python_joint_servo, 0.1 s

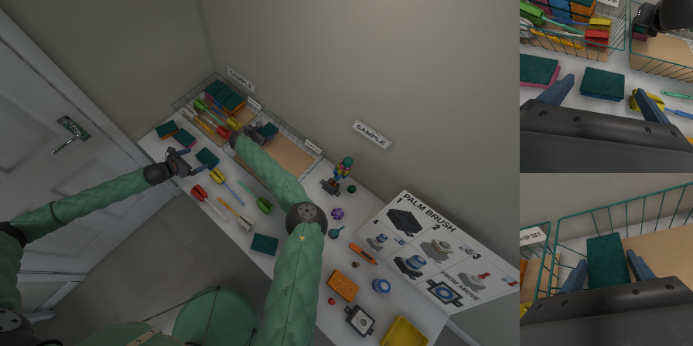R joints 68 -2 -103 52 20 -67 -77, 1000 142 44, 77 -25 -59, -31 -95 0, 71. L joints 5 56 -30 114 20 -33 -144, 719 357 85, 80 -26 -54, -31 -95 0, 110. Torso joints 791. Base. Camera 399 -142 1040, 36 20 -91, 43 -90 -3
right.servo_j([1.190, -0.039, -1.802, 0.915, 0.343, -1.171, -1.352])
right.gripper.move(0.071)
left.servo_j([0.088, 0.977, -0.522, 1.994, 0.346, -0.578, -2.522])
left.gripper.move(0.110)
torso.move(0.791)
base.move(0.000, 0.000, 0.000)

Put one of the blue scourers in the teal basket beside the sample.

right.servo_j([1.202, -0.028, -1.795, 0.943, 0.348, -1.188, -1.358])
left.servo_j([0.114, 0.957, -0.543, 1.964, 0.348, -0.572, -2.534])
